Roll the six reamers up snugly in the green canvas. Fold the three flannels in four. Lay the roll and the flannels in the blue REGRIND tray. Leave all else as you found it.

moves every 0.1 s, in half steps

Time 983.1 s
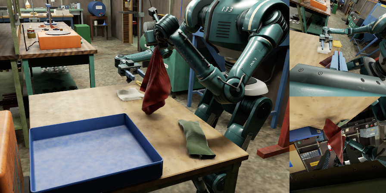C522 R494599551548513414587500549050e530585640 L513553515491542590597485517002e572581459

R507502487503490501500 L507496505500526500500e483474488
R507502487503490501500 L507498505500524500500e484468481
R507504487504490503500 L509500504500524500500e487470482
R509504487504490503500 L509502504500524500500e486470485
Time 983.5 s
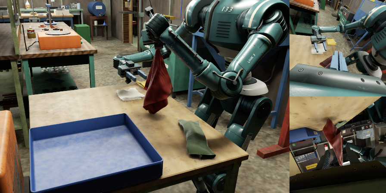C522 R496600549554515417584500554050e527585637 L514552516506542591599485501002e568575456

R509502487504490503500 L509506504500526500500e485470488
R509502487503490501500 L507508505500526500500e484470490
R509502487501492502500 L506506504498524501500e483470493
R509504487502492504500 L508506503498522501500e484472495
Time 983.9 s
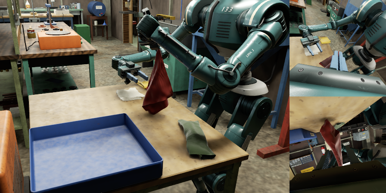C522 R498600546559518421580499560050e525585633 L516554517523542588597485482002e565569454

R507504487504492503500 L508506503500520500500e486476498
R505502488503492501500 L506506504500518500500
R505502493 L504504503500514500500e487482502
R504502496501496502500 L502504504500510500500
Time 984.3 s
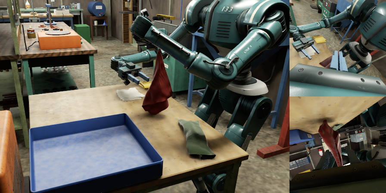C522 R499601543563520425576500565050e523585630 L517555517536542583593485468002e562564454

Le496486493
L503502501500502500500
L502500499
hold
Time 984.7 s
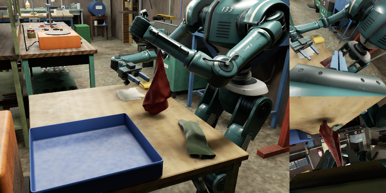C522 R500601543564521426576500566050e523585630 L518555517538542582593485465002e562563453

hold
hold
hold
hold
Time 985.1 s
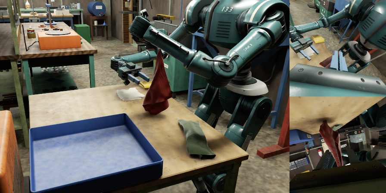C522 R500601543564521426576500565050e523585630 L517555517538542582593485466002e562563453

hold
hold
hold
hold
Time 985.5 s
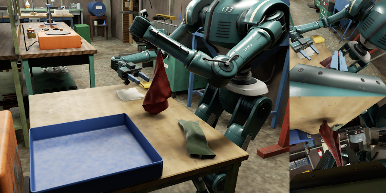C522 R500601543564521426576500565050e523585630 L517555517538542582593485466002e562563453

hold
R501500497
R504502496
R511504490
R517506485
